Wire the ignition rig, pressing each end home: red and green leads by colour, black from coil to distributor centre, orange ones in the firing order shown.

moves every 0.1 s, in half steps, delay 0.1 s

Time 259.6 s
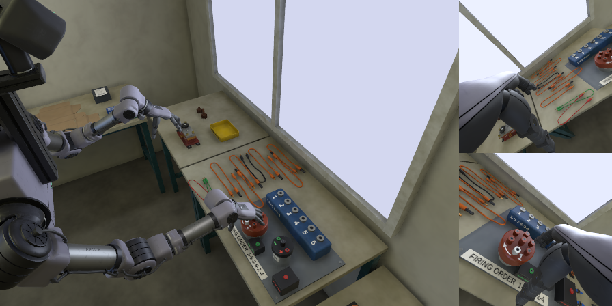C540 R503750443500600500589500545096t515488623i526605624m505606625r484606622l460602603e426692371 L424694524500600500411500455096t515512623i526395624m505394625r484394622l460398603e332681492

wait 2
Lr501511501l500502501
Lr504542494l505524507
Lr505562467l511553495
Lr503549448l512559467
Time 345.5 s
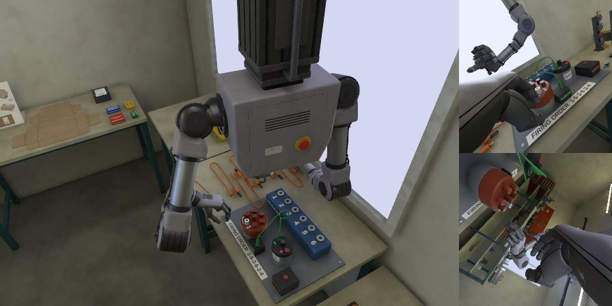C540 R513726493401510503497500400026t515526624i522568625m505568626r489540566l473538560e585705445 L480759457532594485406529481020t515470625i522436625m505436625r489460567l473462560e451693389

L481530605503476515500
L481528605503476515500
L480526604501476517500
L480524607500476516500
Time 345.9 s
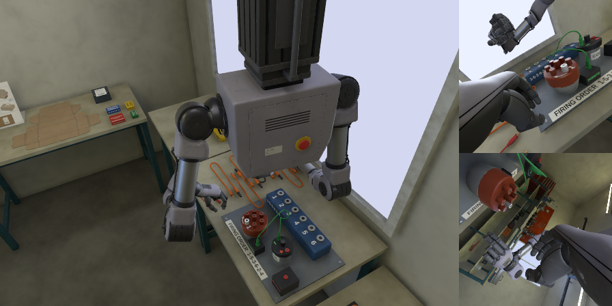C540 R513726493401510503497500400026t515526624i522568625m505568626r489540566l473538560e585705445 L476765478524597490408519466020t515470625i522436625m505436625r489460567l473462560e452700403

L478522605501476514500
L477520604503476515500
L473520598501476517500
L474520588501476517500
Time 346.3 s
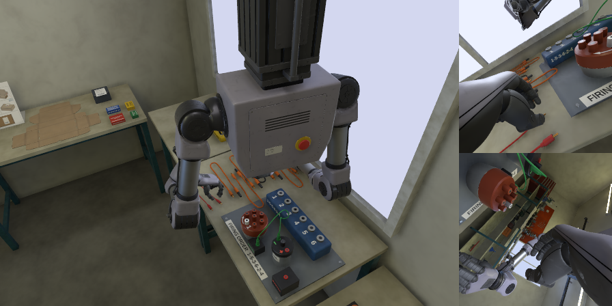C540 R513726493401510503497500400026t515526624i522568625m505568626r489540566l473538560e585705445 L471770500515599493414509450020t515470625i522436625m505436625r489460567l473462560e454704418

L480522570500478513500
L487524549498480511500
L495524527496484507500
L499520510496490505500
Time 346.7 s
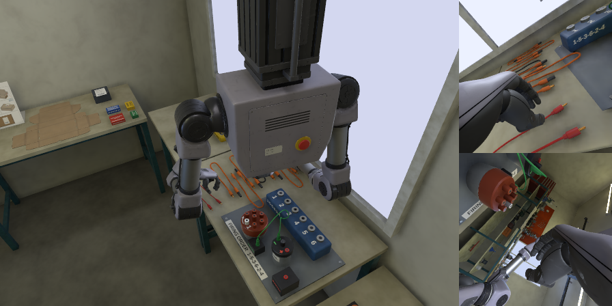C540 R513726493401510503497500400026t515526624i522568625m505568626r489540566l473538560e585705445 L467774512508599493421502439020t515470625i522436625m505436625r489460567l473462560e455705429

L503512500497494503500
hold
hold
hold
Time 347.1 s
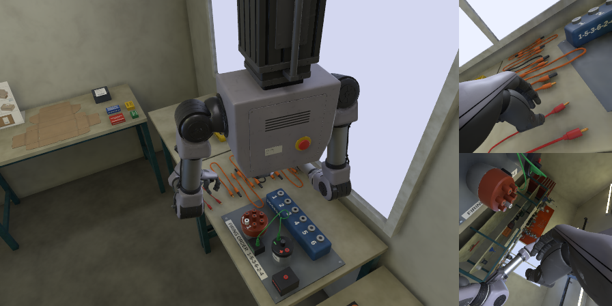C540 R513726493401510503497500400026t515526624i522568625m505568626r489540566l473538560e585705445 L467777514506599492424499435020t515470625i522436625m505436625r489460567l473462560e456706430

hold
hold
hold
L498500499
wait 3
L510508488
L521516476500498500500
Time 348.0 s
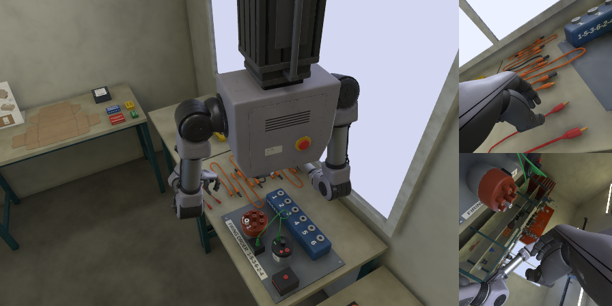C540 R513726493401510503497500400026t515526624i522568625m505568626r489540566l473538560e585705445 L467777514506600492424499435020t515470625i522436625m505436625r489460567l473462560e456706430

L527528468502496501500
L523536473
L514540483
L505538494
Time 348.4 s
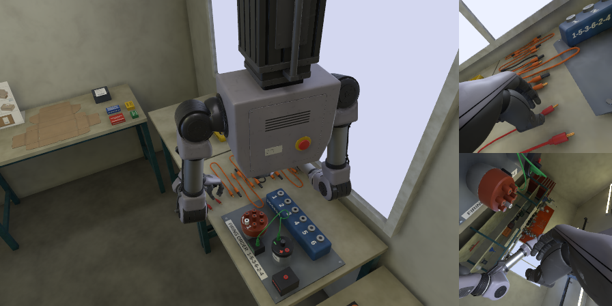C540 R513726493401510503497500400026t515526624i522568625m505568626r489540566l473538560e585705445 L471782508505600493425499434020t515470625i522436625m505436625r489460567l473462560e460706426

L500530500
L500522500
Lm500499501
L498514496t499496500i500503500m500501501
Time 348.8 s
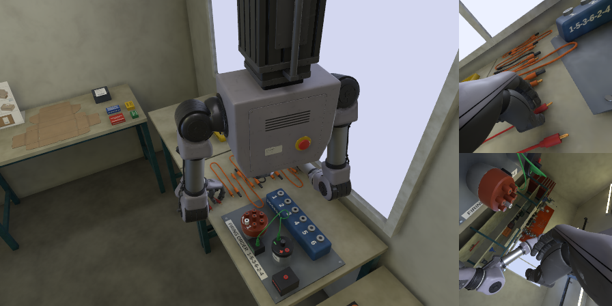C540 R513725493401510503497500400026t515526624i522568625m505568626r489540566l473538560e585705445 L472787508506600493425500434019t516470624i522436625m505437624r489460567l473462560e461706427

Lt499495500i500504500m500503501
Li500504500
Lt499493500i500505500m500503501
Li500504500m500504501
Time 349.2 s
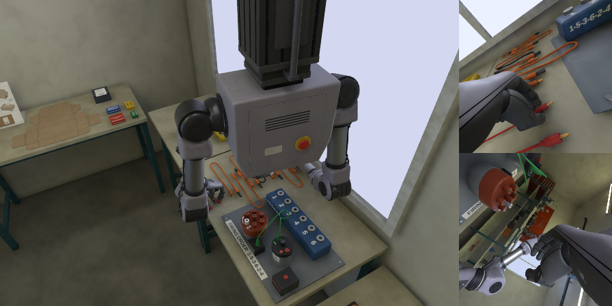C540 R512726493401510503497500400026t515526624i522568625m505568626r489540566l473538560e585705445 L472787508505600493425499434016t516470625i522439625m505439625r489460567l473462560e461706427

Lt499492499i500505500
Lt498490499i500505500m500504500
Li500502500m500505500
Lt498495498i500500499
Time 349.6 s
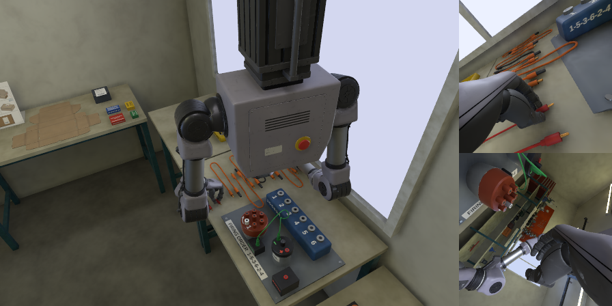C540 R512726493401510503497500400026t515526624i522568625m505568626r489540566l473538560e585705445 L472787508505600493425499434010t517468626i521444626m505443625r489460567l473462560e461706427

Lt499491498i500503499m500501500
Lt499484495i499506498m500502498r500500498l500500499
Lt500477493i499509497m500505497r500500497l500500497
Lt501474491i499511496m500507496r500500497
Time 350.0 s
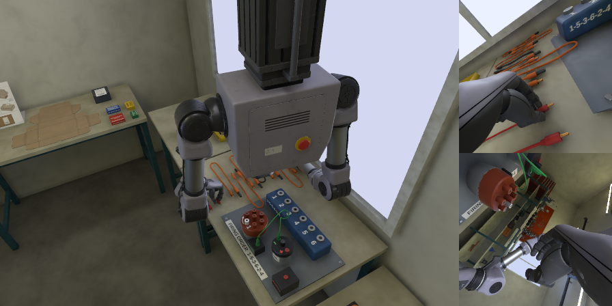C540 R512726493401510503497500400026t515526624i522568625m505568626r489540566l473538560e585705445 L472787508505600493425498433008t517467626i521444626m505445625r489460566l473462560e461706427

L504516498r500500497l500500497
Lm500506497r500500497l500500498
Lr500500497l500500498
Lr500500497l500500498
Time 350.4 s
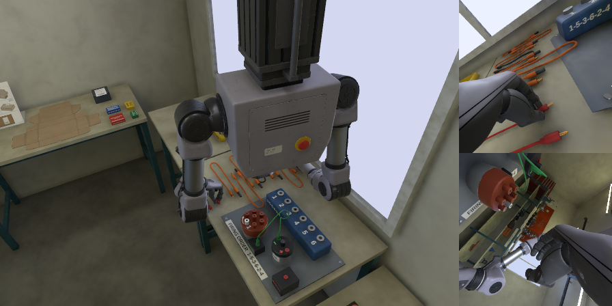C540 R512726493401510503497500400026t515526624i522568625m505568626r489540566l473538560e585705445 L471787508504600492425498433006t517466626i521444626m505446624r489460562l473462556e461706427

hold
Lr500499497l500499498
hold
hold
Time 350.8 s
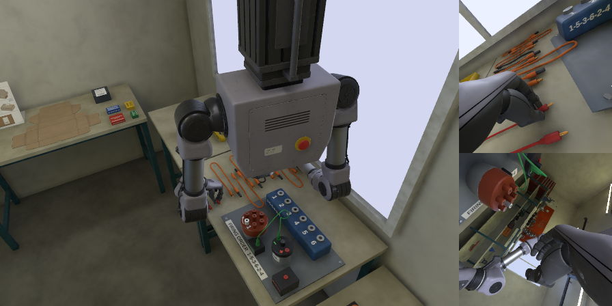C540 R512726493401510503497500400026t515526624i522568625m505568626r489540566l473538560e585705445 L471787508504600492425498433006t517466626i521445626m505446624r489460559l473462554e461706427

L503500500t500477492i499510497m500505498r500499499l500499498
L500486500500500500500t500478493i499509497
L498468499t501480493m500505498r500499499l500499499
R499502502 L497456500t501481494r500499499
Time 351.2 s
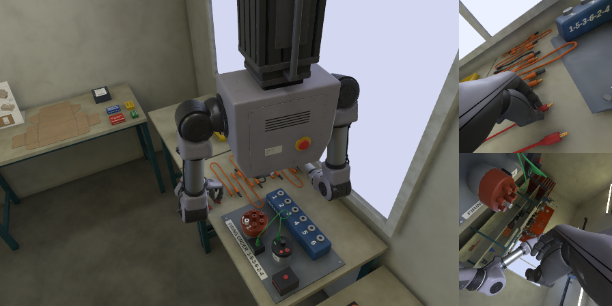C540 R513726493401510503497500400026t515526624i522568625m505568626r489540566l473538560e585705445 L472786508505600492425498434005t515464626i521444626m505444625r488458557l472461551e461706426

R501512508500502497500 L500448497508508499500t501482494i499509497l500499500
R506522518500506497500 L501440498516514500500
R508532525498508496500 L500430497523520501500
R508538531500510494500 L500420497527524502500
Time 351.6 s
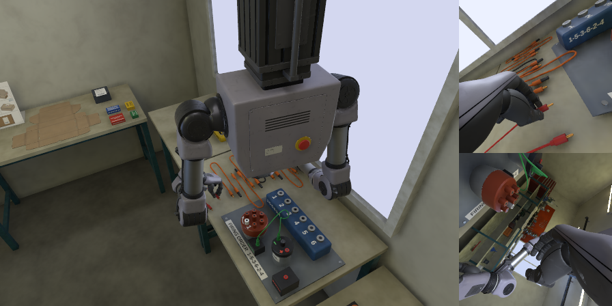C540 R513728495401511504496500400026t515526624i522568625m505568626r489540566l473538560e586705446 L471776507504600497422501437006t515464626i521443626m505444625r488457556l472460551e460706421

R507538532500510494500 L500414497529526503500m500506498
R508538531500510494500 L501414498527524502500
R508540531501510493500 L506412502527524502500m500506497
R507540532501510493500 L510412506529524503500
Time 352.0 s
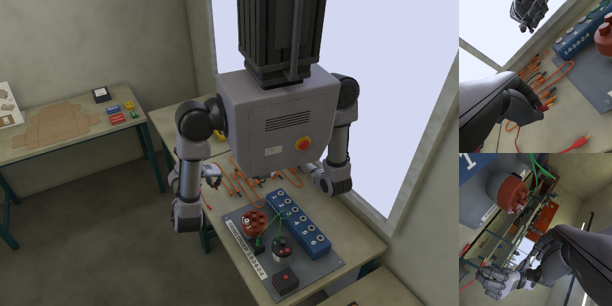C540 R514734500401514510490499401026t515526624i522568625m505568626r489540566l473538560e588706450 L471761507502599514414509450006t515464626i521443626m505444626r488457556l472460551e456704414

R508538531500510494500 L515412510530524502500
R510538532500510494500 L518410513530524502500
R510538532500510494500 L520410514530524502500
R508538533501510493500 L521410515533524502500
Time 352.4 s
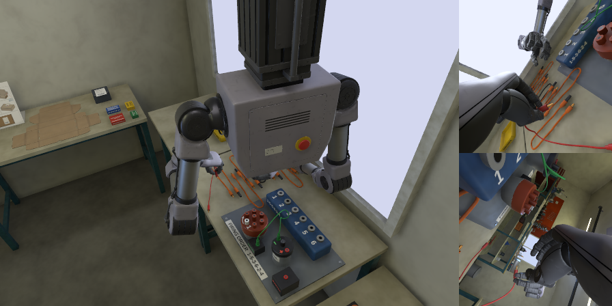C540 R516743508403518517482500402026t515526624i522568625m505568626r489540566l473538560e589706455 L474740510505593535406516470006t515464626i521443626m505444625r488457556l472460551e453702411

R510536532501510493500 L521412515531522500500
R510534532501510493500 L521412515530522502500
R510534532500510494500 L521412515531522503500
R510534532500512494500 L520412514531522503500
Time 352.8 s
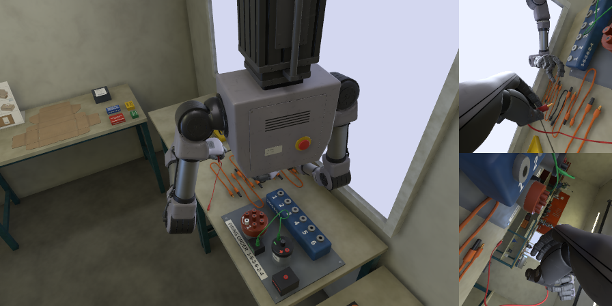C540 R518750514405522523477501403026t515526624i522568625m505568626r489540566l473538560e589706460 L478724513509585551403519487006t515464626i521443626m505444625r488457556l472460551e451702413

R509532529500510494500 L520412514533522502500
R506526526500510494500 L520412514533522502500
R502520523501508496500 L520412514533520502500
R500514513500508497500 L518416510531520503500
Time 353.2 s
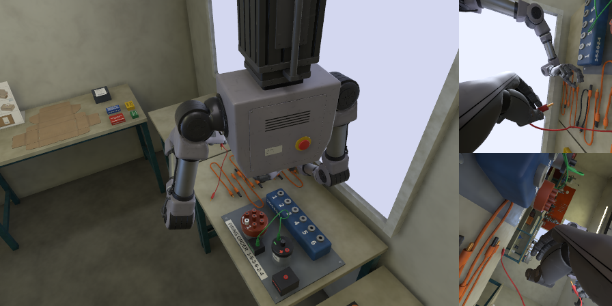C540 R520757521408526530469502405026t515526624i522568625m505568626r489540566l473538560e589706464 L483703517518570569402517509006t515464626i521443626m505444625r488457556l472460551e450703418

R496508507500506500500 L518416510531518503500
R493504505499506502500 L516422509530518502500
R492502503499504504500 L515430507527516502500
R493500502499504502500 L512436508524514502500
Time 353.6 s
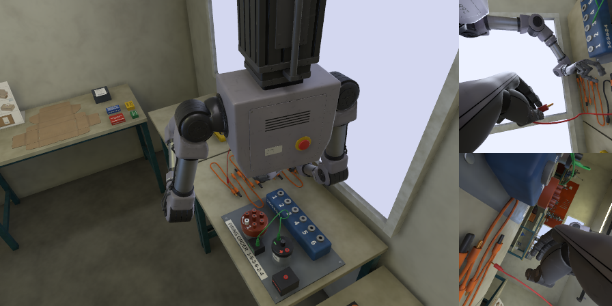C540 R519759523410526534465502406026t515526624i522568625m505568626r489540566l473538560e589706465 L487685520526554580404510524006t515464626i521443626m505444625r488457556l472460551e448704426

R495500503499504502500 L510444506523512501500
R496500502499504502500 L509452505520510501500
R496500502 L507458504517510502500
R496500502500502500500 L507462504516508500500
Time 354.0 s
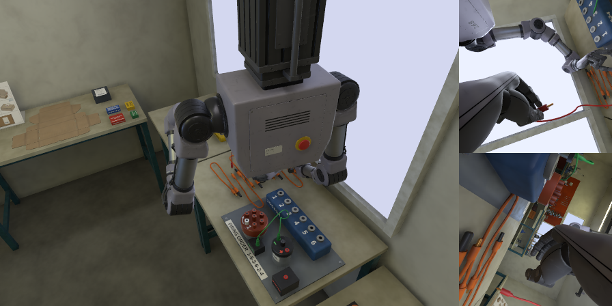C540 R518759524410525537462500407026t515526624i522568625m505568626r489540566l473538560e588707464 L490673521533541585406504534006t515464626i521443626m505444625r488457556l472460551e448704434

R496500502500502500500 L506470502513506500500
L504478501510504501500
L503488500
hold
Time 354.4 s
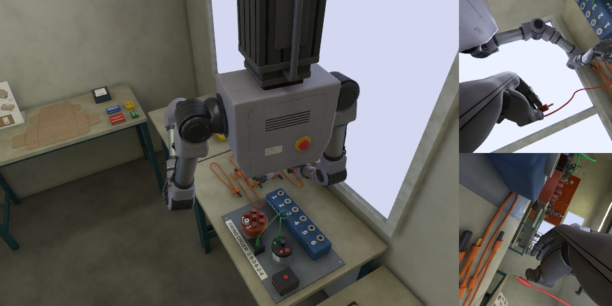C540 R517759524411525538461500408026t515526624i522568625m505568626r489540566l473538560e587707464 L491666522537534587408500539006t515464626i521443626m505443625r488457556l472460551e448703438

hold
hold
hold
hold
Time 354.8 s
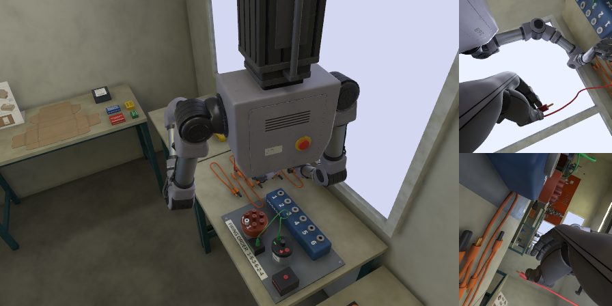C540 R517759524411525538461500408026t515526624i522568625m505568626r489540566l473538560e587707464 L491665521537533587408500539006t515464626i521443626m505443625r488457556l472460551e448703439

hold
hold
hold
hold
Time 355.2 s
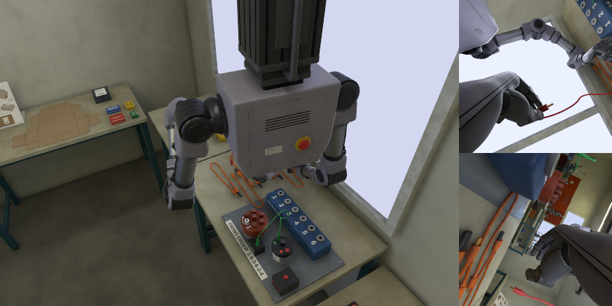C540 R517759524411525538461500408026t515526624i522568625m505568626r489540566l473538560e587707464 L491666522537533587408500539006t515464626i521443626m505443625r488457556l472460551e448703438

hold
hold
hold
hold
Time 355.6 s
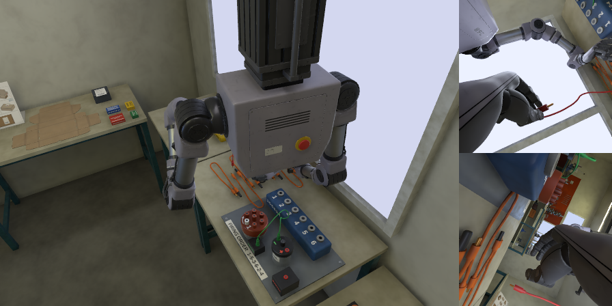C540 R517759524411525538461500408026t515526624i522568625m505568626r489540566l473538560e587707464 L491666522537533587408500539006t515464626i521443626m505443625r488457556l472460551e448703438

hold
hold
hold
hold
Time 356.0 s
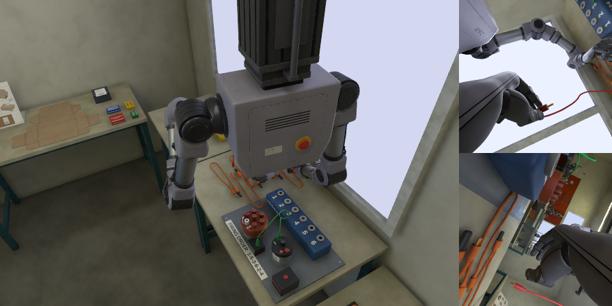C540 R517759524411525538461500408026t515526624i522568625m505568626r489540566l473538560e587707464 L491666522537533587408500539006t515464626i521443626m505443625r488457556l472460551e448703438

hold
hold
hold
hold
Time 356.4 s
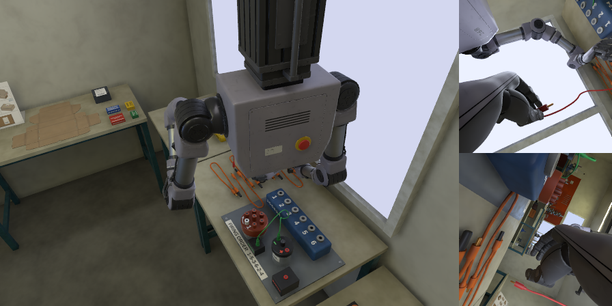C540 R517759524411525538461500408026t515526624i522568625m505568626r489540566l473538560e587707464 L491666522537533587408500539006t515464626i521443626m505443625r488457556l472460551e448703438

hold
hold
hold
hold
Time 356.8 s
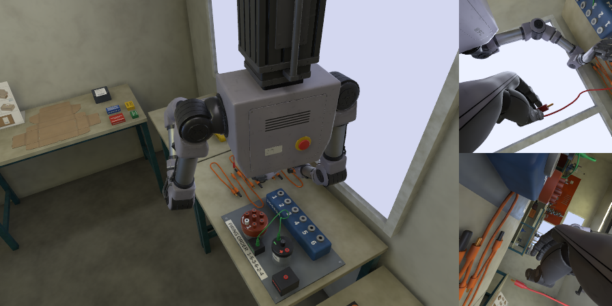C540 R517759524411525538461500408026t515526624i522568625m505568626r489540566l473538560e587707464 L491666522537533587408500539006t515464626i521443626m505443625r488457556l472460551e448703438

hold
hold
hold
hold
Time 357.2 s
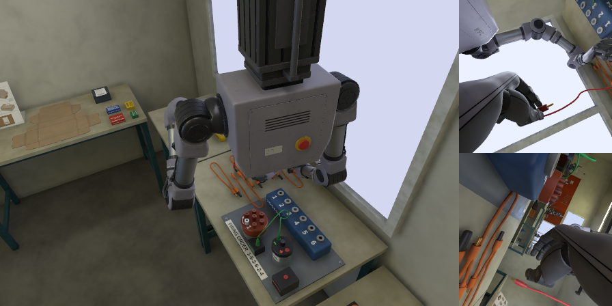C540 R517759524411525538461500408026t515526624i522568625m505568626r489540566l473538560e587707464 L491666522537533587408500539006t515464626i521443626m505443625r488457556l472460551e448703438

hold
hold
hold
hold
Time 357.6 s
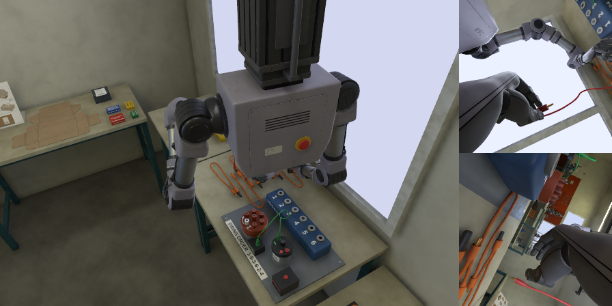C540 R517759524411525538461500408026t515526624i522568625m505568626r489540566l473538560e587707464 L491666522537533587408500539006t515464626i521443626m505443625r488457556l472460551e448703438

hold
hold
hold
hold
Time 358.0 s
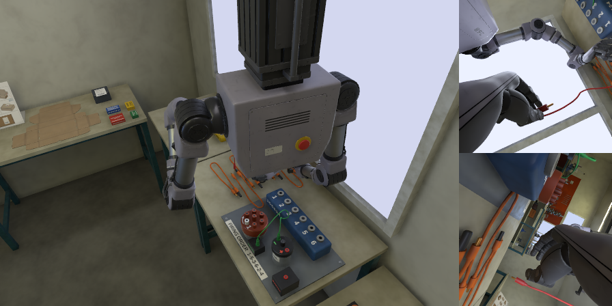C540 R517759524411525538461500408026t515526624i522568625m505568626r489540566l473538560e587707464 L491666522537533587408500539006t515464626i521443626m505443625r488457556l472460551e448703438

hold
hold
hold
hold
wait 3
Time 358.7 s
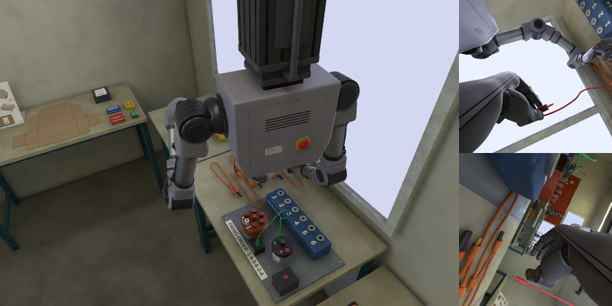C540 R517759524411525538461500408026t515526624i522568625m505568626r489540566l473538560e587707464 L491666522537533587408500539006t515464626i521443626m505443625r488457556l472460551e448703438

hold
hold
hold
hold
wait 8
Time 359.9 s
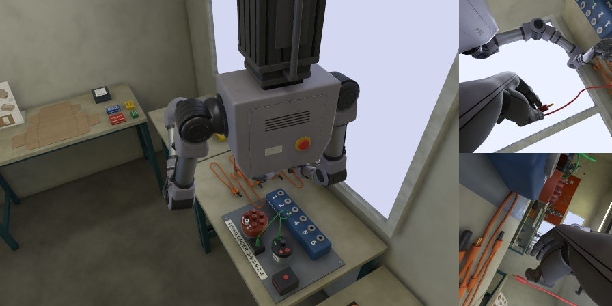C540 R517759524411525538461500408026t515526624i522568625m505568626r489540566l473538560e587707464 L491666522537533587408500539006t515464626i521443626m505443625r488457556l472460551e448703438

hold
hold
hold
hold
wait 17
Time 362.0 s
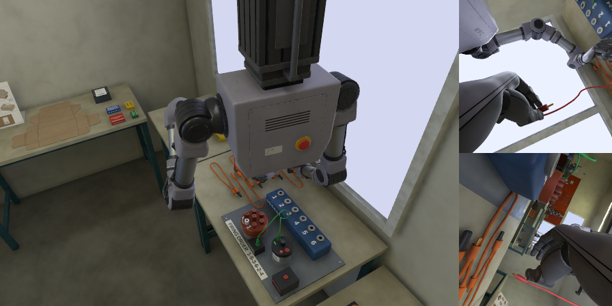C540 R517759524411525538461500408026t515526624i522568625m505568626r489540566l473538560e587707464 L491666522537533587408500539006t515464626i521443626m505443625r488457556l472460551e448703438

hold
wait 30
R485498508499500502500
R467498517497498503500
R450498528496498505500
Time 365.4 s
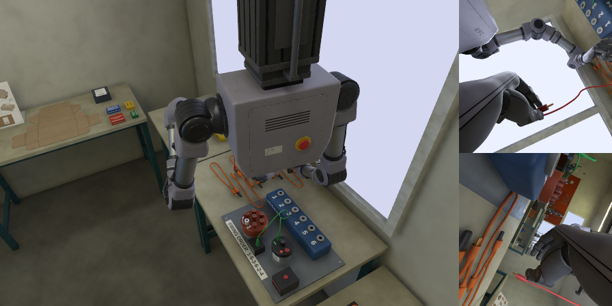C540 R517759525411525538461500408026t515526624i522568625m505568626r489540566l473538560e587707465 L491666521537533587408500539006t515464626i521443626m505443625r488457556l472460551e448703438

R444498531496496505500
R443498530
R448498527496498502500
R455500522
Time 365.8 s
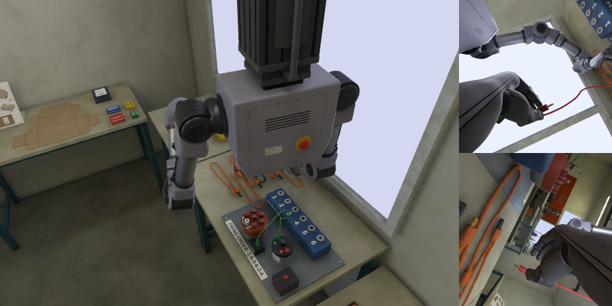C540 R506759530409523535463497407026t515526624i522568625m505568626r489540566l473538560e578706473 L491666522537533587408500539006t515464626i521443626m505443625r488457556l472460551e448703438

R463500518
R471500512
R481500507
R490500502
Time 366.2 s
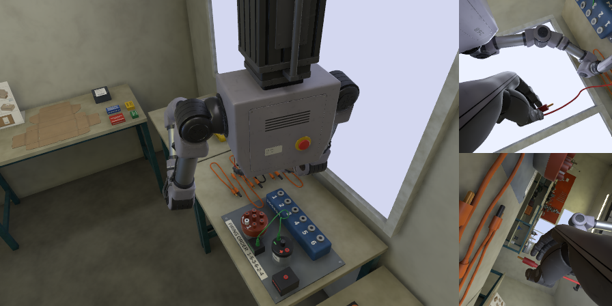C540 R498759534409523535463495407026t515526624i522568625m505568626r489540566l473538560e572705479 L491666522537533587408500539006t515464626i521443626m505443625r488457556l472460551e448703438

R496500502
hold
Rt500501500m500498499
Rt500504500i500496500m500494499
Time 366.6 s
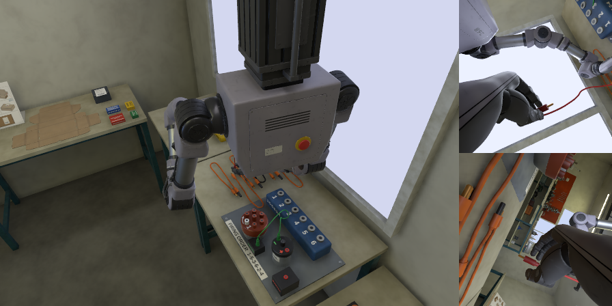C540 R496759534409523535463495407026t515526624i522568625m505568626r489540566l473538560e571705480 L491666521537533587408500539006t515464626i521443626m505443625r488457556l472460551e448703438

Rm500495500
Rt500504500i500496500m500496500
Rt500504500i500496500m500496500
Ri500496500m500495500
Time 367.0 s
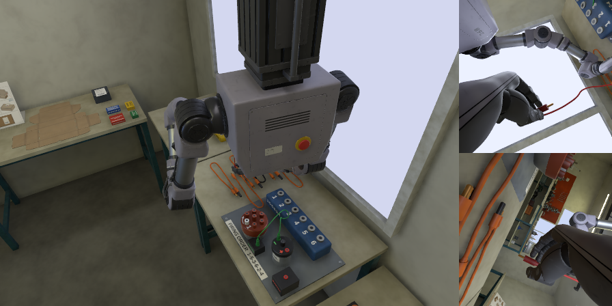C540 R496759534409523535463495407018t515530624i522564625m505562625r489540566l473538560e571705480 L491666522537533587408500539006t515464626i521443626m505443625r488457556l472460551e448703438

Rt500504500i500496500
Rt500504500i500496500m500496500
Rt500504500i500496500m500495500
Rt500499500i500501500m500495500
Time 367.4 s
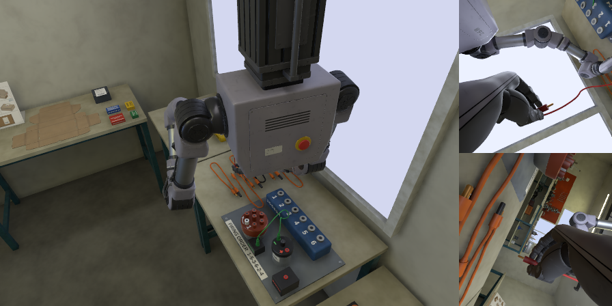C540 R496759534409523535463495407010t515534624i522560625m505557625r489540566l473538560e571705480 L491666522537533587408500539006t515464626i521443626m505443625r488457556l472460551e448703438

Rt500503499i500499499m500499499
Rt500509497i500497499m500499498r500500498l500500498
Rt501512496i500495499m500498498r500500497
Rt501508498i500496499m500498499r500500497l500500497
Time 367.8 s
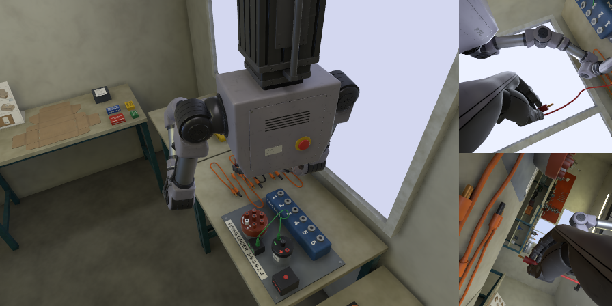C540 R496759534409523535463495407008t515535624i521559625m505556625r489540566l473538559e571705480 L491666522537533587408500539006t515464626i521443626m505443625r488457556l472460551e448703438

Rr500500497
Rm500497498r500500497l500500498
Rr500500497l500500498
hold
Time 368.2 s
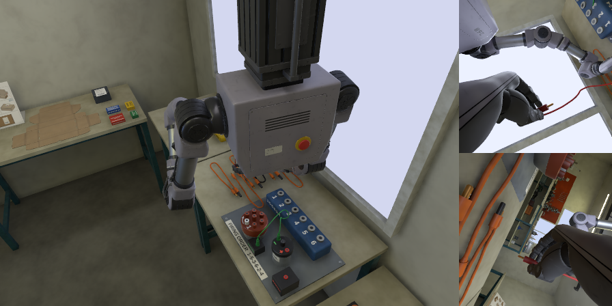C540 R496759534409523535463495407007t515536624i521559625m505556625r489541562l473538556e571705480 L491666522537533587408500539006t515464626i521443626m505443625r488457556l472460551e448703438

Rm500497499r500501497l500500498
hold
Rr500501497l500501498
R503498497500498500500 L501502498500502500500
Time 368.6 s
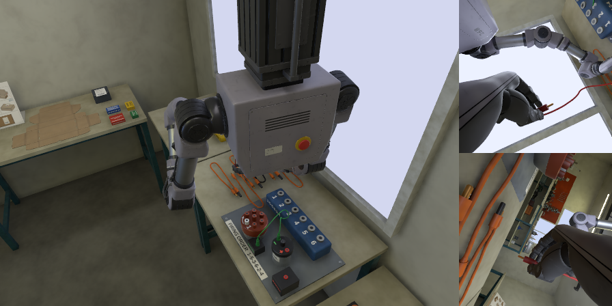C540 R496759534409523535463495407007t515536624i521559625m505556625r488541558l473538554e571705480 L491666522537533587408500539006t515464626i521443626m505443625r488457556l472460551e448703438

R509492484502496501500 L510512485501506498500
R516486466500494503500i500495499r500501499l500501499 L519526466503512497500
R527480444502492504500 L531542442504516493500
R533474431503490505500 L537552429505520491500
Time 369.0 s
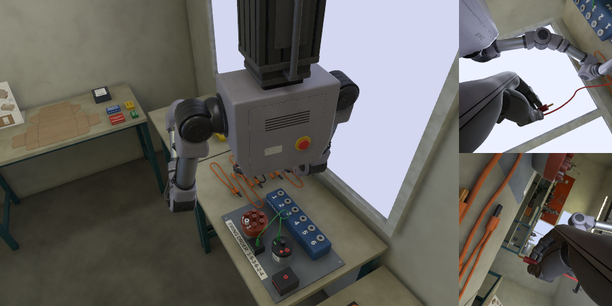C540 R498757531408522533466495406007t515536624i521559625m505556625r488542556l473539552e573706476 L493668518541532586410500543006t515464626i521443626m505444625r488457556l472460551e450704435

R538468422503488505500t501508497i500495498l500501499 L541558419505522491500
R540462416502486504500t501509497 L540560413505522491500
R539462418502486504500t501511497i500494498m500496499 L537558411505520491500
R540460416502486504500 L538558406506520490500
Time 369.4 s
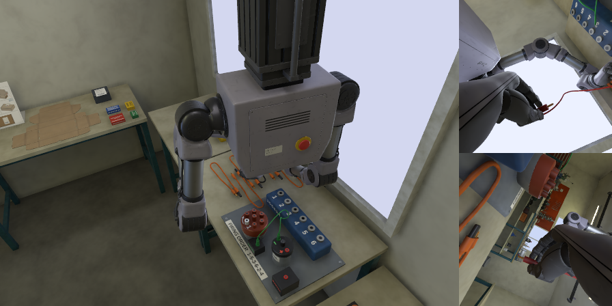C540 R505751516405519526473496404007t515536624i521559625m505556625r488543556l472540551e580707461 L501679503554526580417504555006t515464626i521443626m505444625r488457556l472460551e461704413

R539460415502486504500t501510497m500496498 L537556408506520490500
R539458415502488504500 L534556408505520491500
R539458415503488503500 L534554405505518491500
R540458413503486503500 L535552401505516491500
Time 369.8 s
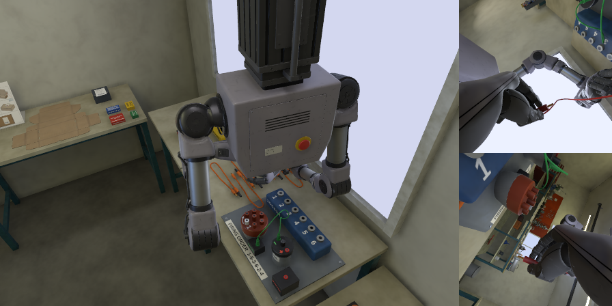C540 R513742498403517517482497402006t515536624i521559625m505555625r488543556l472540551e587705446 L509690483566518573426507566006t515464626i521443626m505444625r488457556l472460551e473697392

R539458415503486503500 L534552402505516491500
R538458416503486503500 L531550403505516491500
R535458417502486501500 L531548403505516491500
R536460415502484501500 L532550398505516491500
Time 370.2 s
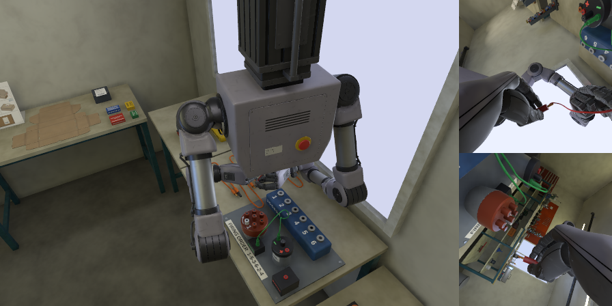C540 R520735483402516510490499401006t515536624i521559625m505556625r488543556l472540551e595700432 L516699466574511566433509573006t515464626i521443626m505444625r488457556l472460551e480686376

R536462415502486501500t501511497m500495498 L531550403505514491500
R536464415502486501500 L529548401505512491500
R536470412502486501500 L529550401504512493500
R532476414502486501500 L530552404505512494500
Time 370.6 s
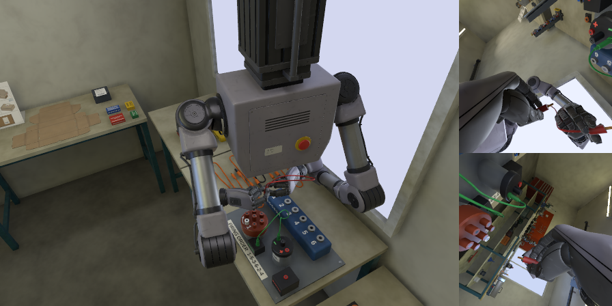C540 R529726462401516499501500400006t515536624i521559626m505555625r488543556l472540551e603691419 L523710442581502558442510581006t515464626i521443626m505444625r488457556l472460551e485676367

R530486413500486500500 L530560407505512494500
R529498411498486499500t501509497 L530566410502512494500
R526518417498488496500t501508497i500494498 L526574417500512497500
R523536425498488493500t501508498m500496499 L524582423500512500500
